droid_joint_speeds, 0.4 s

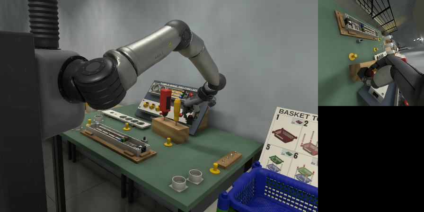R joints 124 16 -12 70 -136 67 35, 562 -232 131, 25 3 -97, -12 99 0, 10, tips 13 24 104, 13 55 105, 6 38 53, -8 36 47. Torso joints 763. Base. Camera -360 -523 433, 87 42 -26, 45 -89 5

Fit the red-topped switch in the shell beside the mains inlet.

[0.02, -0.01, 0.00, 0.03, 0.00, -0.02, 0.00, 1.00, 0.000, 0.000, 0.000, 0.000, 0.000, 0.000, 0.000, 0.000, 0.000, 0.000, 0.000, 0.000, 0.000, -0.044, 0.109, -0.112]
